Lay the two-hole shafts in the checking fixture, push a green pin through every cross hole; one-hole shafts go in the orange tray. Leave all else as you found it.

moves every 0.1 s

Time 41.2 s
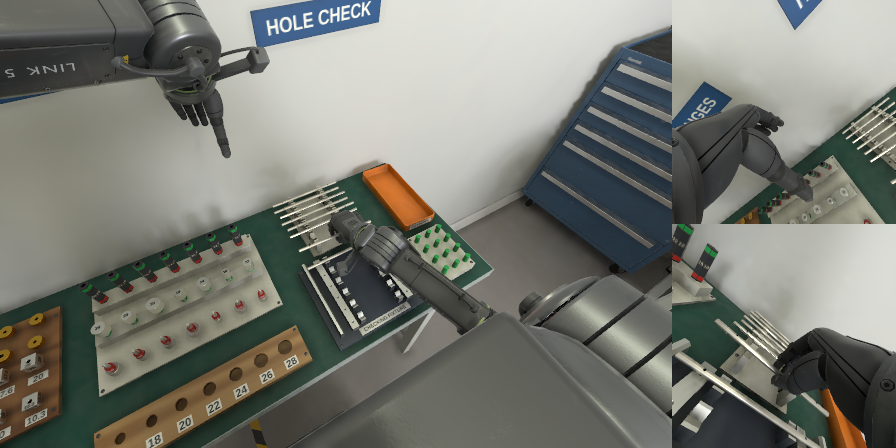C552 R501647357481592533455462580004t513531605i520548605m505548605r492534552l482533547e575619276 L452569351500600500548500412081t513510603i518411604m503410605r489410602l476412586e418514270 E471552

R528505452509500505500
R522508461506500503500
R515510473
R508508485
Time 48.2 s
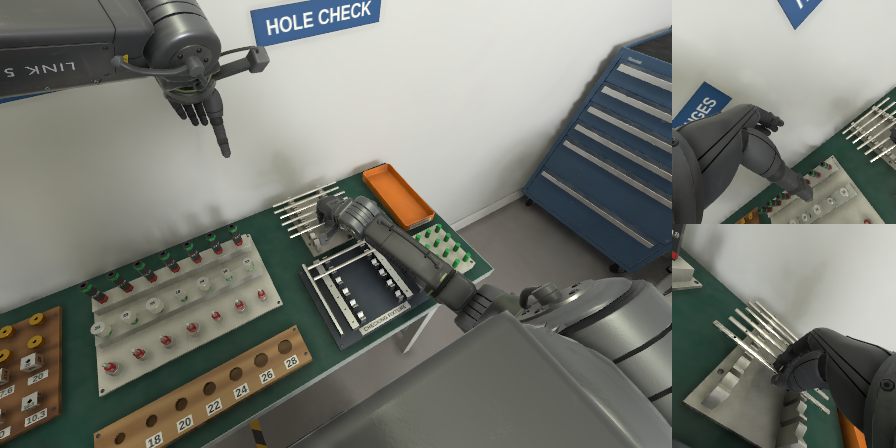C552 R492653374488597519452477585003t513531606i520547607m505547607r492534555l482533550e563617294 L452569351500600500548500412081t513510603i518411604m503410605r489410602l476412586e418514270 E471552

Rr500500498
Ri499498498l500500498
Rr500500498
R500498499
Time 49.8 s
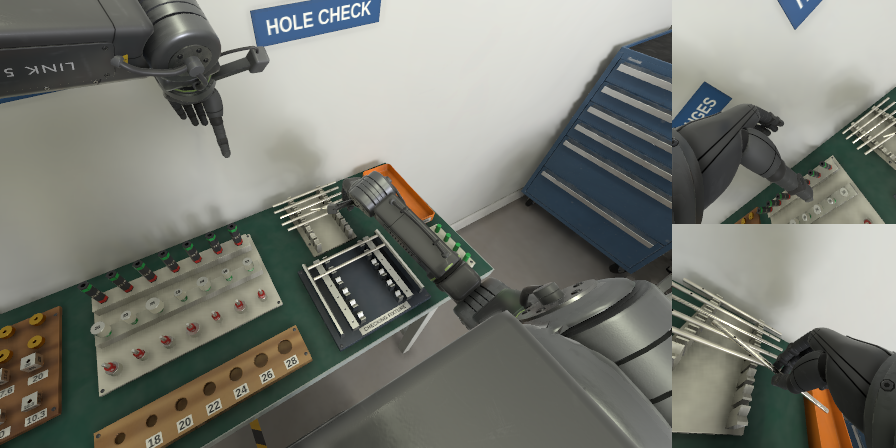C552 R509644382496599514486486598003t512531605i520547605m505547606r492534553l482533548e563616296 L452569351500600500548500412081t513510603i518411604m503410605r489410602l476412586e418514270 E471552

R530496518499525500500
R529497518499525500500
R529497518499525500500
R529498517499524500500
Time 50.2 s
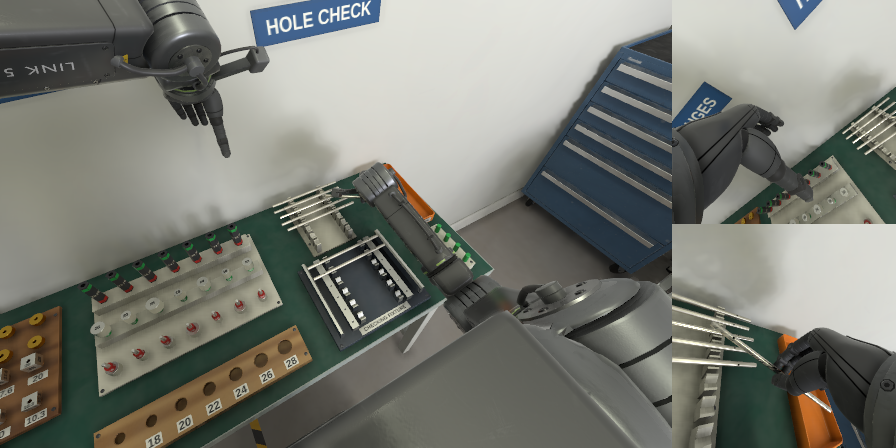C552 R518643388499599513513487598003t513532604i520547605m505547606r492534552l483533547e559616297 L452569351500600500548500412081t513510603i518411604m503410605r489410602l476412586e418514270 E471552

R529499517499524500500
R529500517499524499500
R529501518499525499500
R529501518499525499500
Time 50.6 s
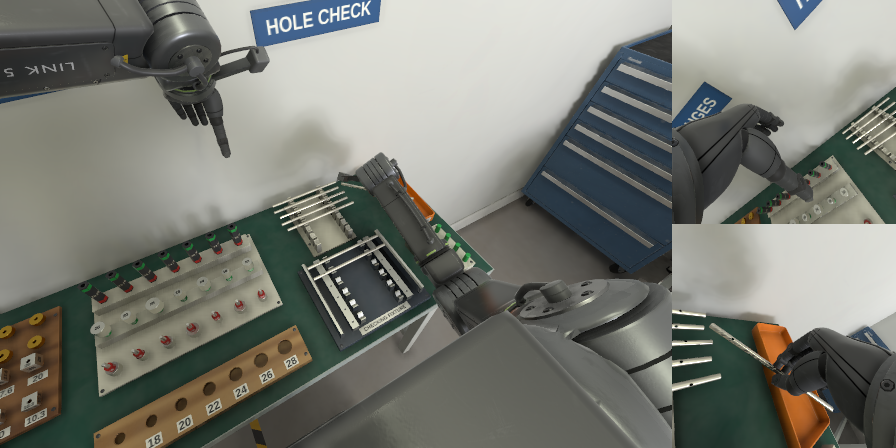C552 R528643394503599511539489591003t513532604i520547605m505547606r492534552l483533547e555615300 L452569351500600500548500412081t513510603i518411604m503410605r489410602l476412586e418514270 E471552

R529502518499525500500
R529501518500525500500
R530501518500525500500e481488520
R529501517500524500500e476487520
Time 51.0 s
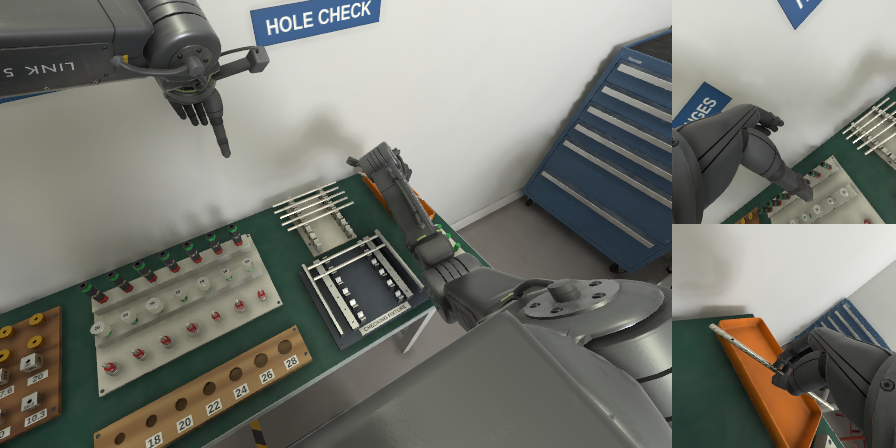C552 R537644400505599509563490577003t513532604i520547605m505547606r492534552l483533547e550612306 L452569351500600500548500412081t513510603i518411604m503410605r489410602l476412586e418514269 E471552

R527503516499524500500e472484521
R523505513499524500500e471482522
R518508510499524500500e471480522
R512509506499521500500e474480520
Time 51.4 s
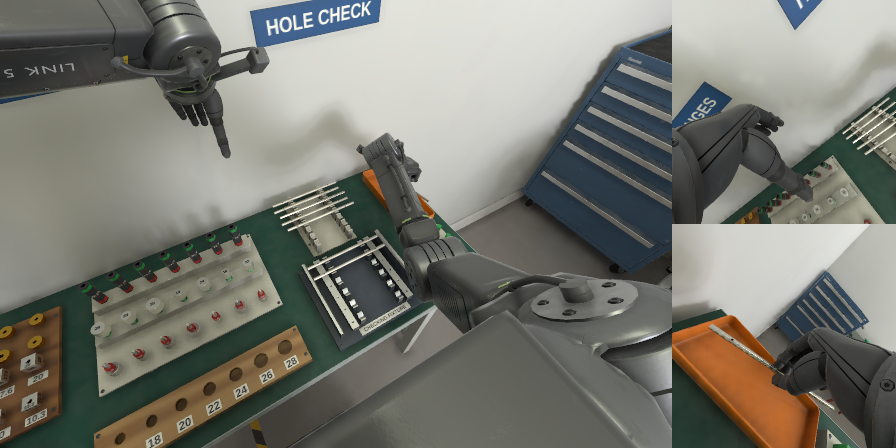C552 R545647405506600506581491558003t513532604i520547605m505547606r492534552l483533547e541608312 L452569351500600500548500412081t513510603i518411604m503410605r489410602l476412586e418514269 E471552

R507508503499516499500e479483516
R503505501499510499500e486487511
hold
hold
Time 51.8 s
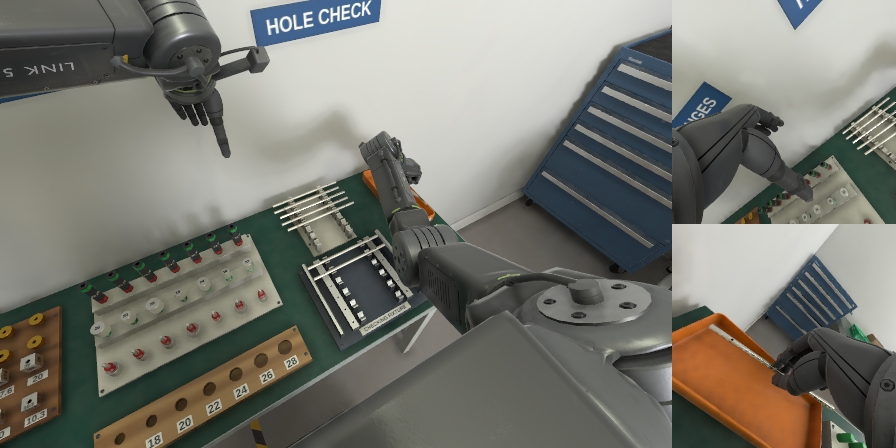C552 R547649405508600504587491549003t513532604i520547605m505547606r492534552l483533547e536604316 L452569351500600500548500412081t513510603i518411604m503410605r489410602l476412586e418514269 E471552

hold
hold
R499502498501502500500
R500507498501503500500
R500515498501505501500e491492506
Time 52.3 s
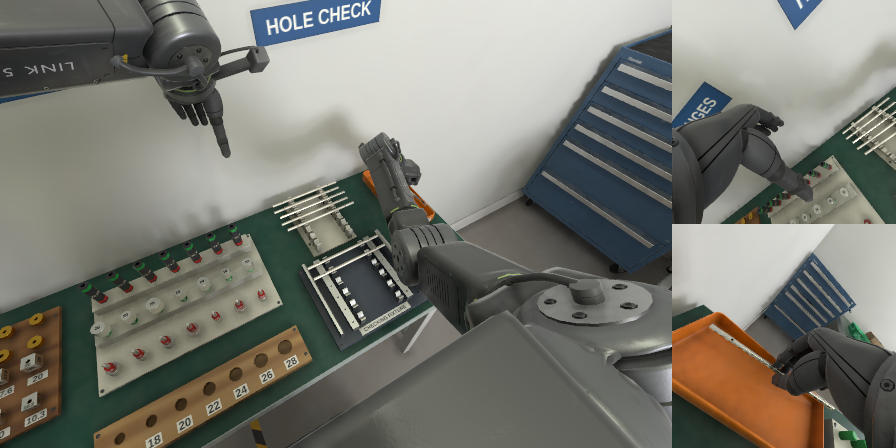C552 R547650405508600505588491547003t513532604i520547605m505547606r492534552l483533547e536603316 L452569351500600500548500412081t513510603i518411604m503410605r489410602l476412586e418514269 E471552

R500521498501506501500
R499522498
R499519498
R500513498
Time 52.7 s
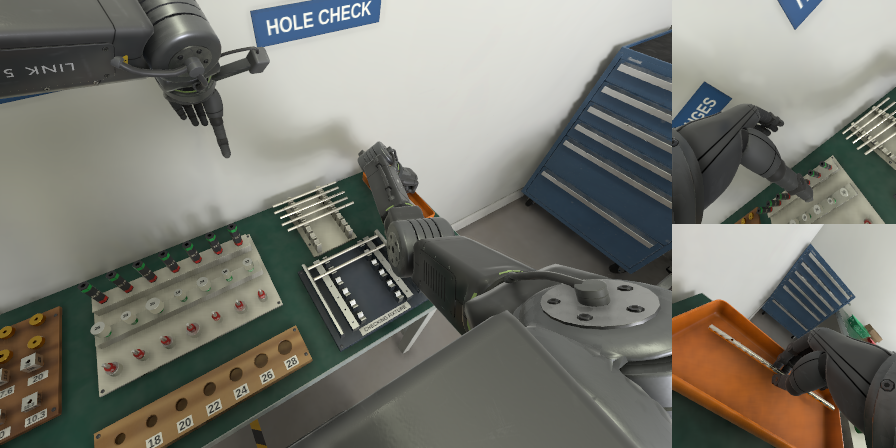C552 R547657405507600505590492542003t513532604i520547605m505547606r492534552l483533547e534601318 L452569351500600500548500412081t513510603i518411604m503410605r489410602l476412586e418514269 E471552

R500508498
Rt501503500m500498499
hold
hold
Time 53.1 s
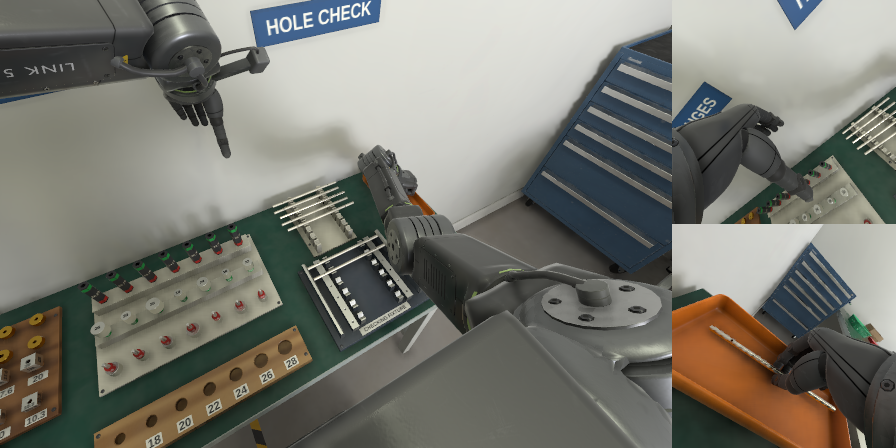C552 R546659406507600505590492542003t513532605i520547605m505547605r492534552l483533547e533600319 L452569351500600500548500412081t513510603i518411604m503410605r489410602l476412586e418514269 E471552

hold
hold
hold
hold
hold
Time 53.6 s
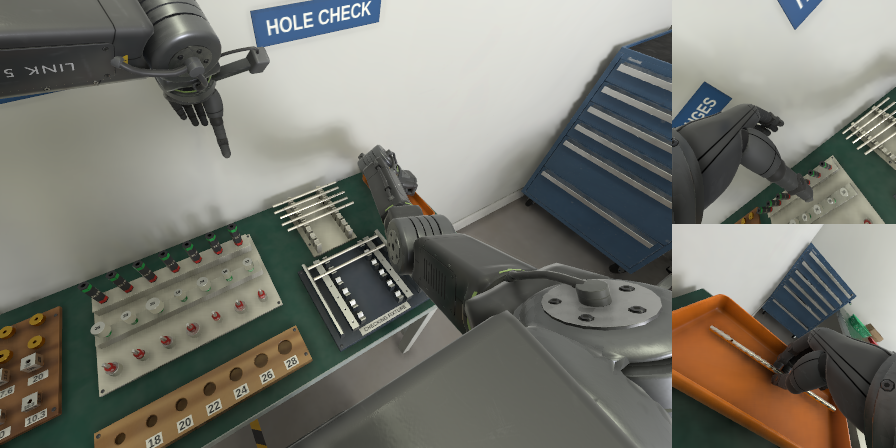C552 R547659406507600505590492542003t513532605i520547605m506547605r492534552l483533547e534600319 L452569351500600500548500412081t513510603i518411604m503410605r489410602l476412586e418514269 E471552

hold
Rt501502499i500499500m500499499
Rt499500500i500499500m500499500
Rt500499500i500501500m500501500
Rt500498500i500502500m500502500
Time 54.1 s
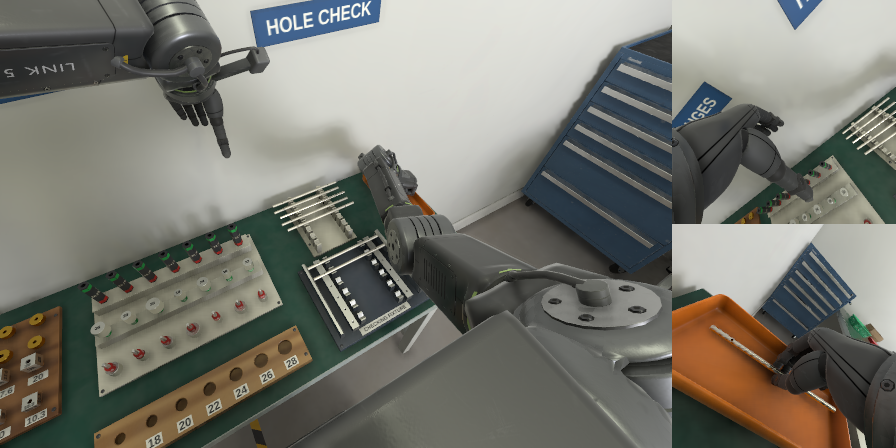C552 R547659406507600505590492542004t513531605i520548606m506548606r492534552l483533547e534600319 L452569351500600500548500412081t513510603i518411604m503410605r489410602l476412586e418514269 E471552

Rt500497500i500503500m500503500
Rt500496500i500503500m500503500
Rt500495500i500503500m500503500
Rt500495500
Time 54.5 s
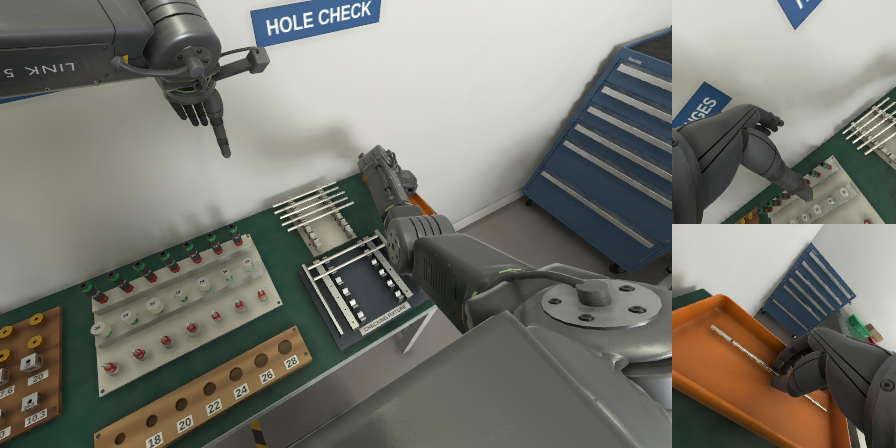C552 R547659406507600505590492542010t513528604i520551606m506551605r492534552l483533547e534600319 L452569351500600500548500412081t513510603i518411604m503410605r489410602l476412586e418514269 E471552

Rt500495500
hold
hold
R500498498
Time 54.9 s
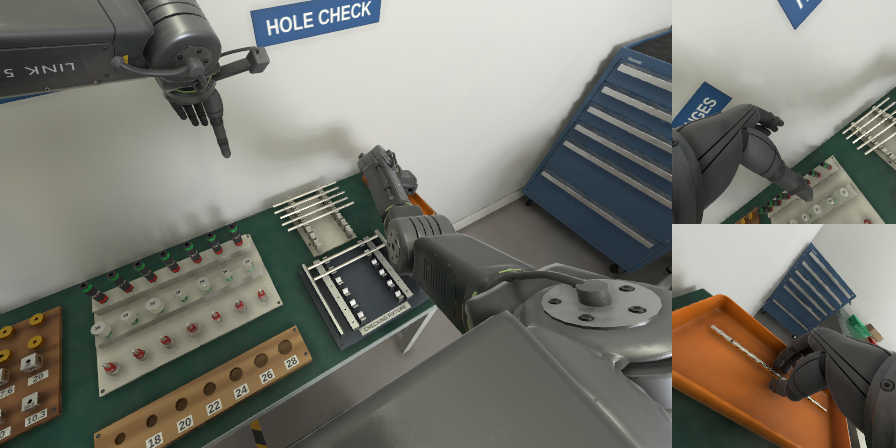C552 R547659406507600505590492542015t513525604i520552606m506552605r492534552l483533547e534600319 L452569351500600500548500412081t513510603i518411604m503410605r489410602l476412586e418514269 E471552

R500494497m500501500
R500487497t500500501
R499478497501498500500t500501501r500500501l500500501
R498471497503496499500t500502500r500500502
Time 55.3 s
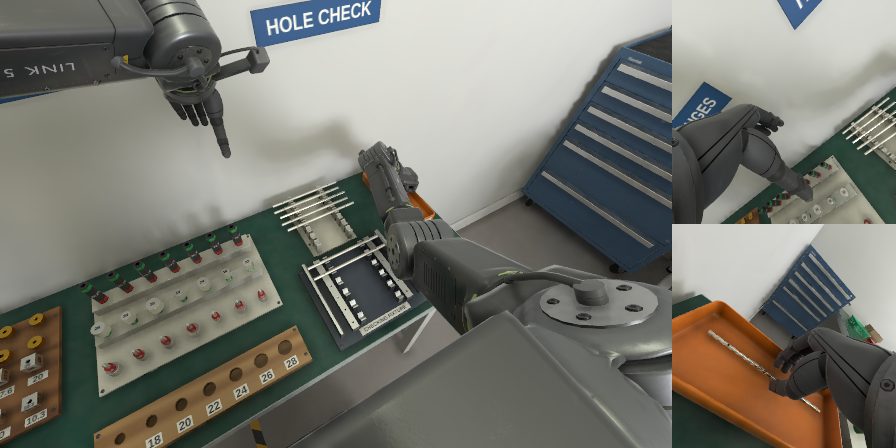C552 R546655405507600505590491543016t512524605i520552606m506553605r492534553l482533548e534601318 L452569351500600500548500412081t513510603i518411604m503410605r489410602l476412586e418514269 E471552

R495469495505491498500m500499500
R492471493507486497500t500502499r500500502l500500502
R488477490508481497500
R483484487510478497500
